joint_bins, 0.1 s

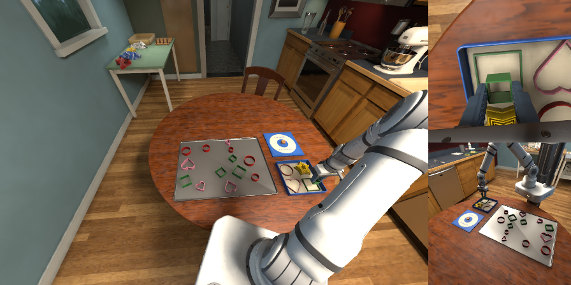R joints 26 39 111 0 30 -49, 509 -221 820, 0 0 -100, -40 92 0, 29. Torso joints 488. Base. Camera -2 176 1517, 62 22 -75, 33 -94 0

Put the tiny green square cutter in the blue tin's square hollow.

128 131 127 128 126 128 59 128 128 128 128
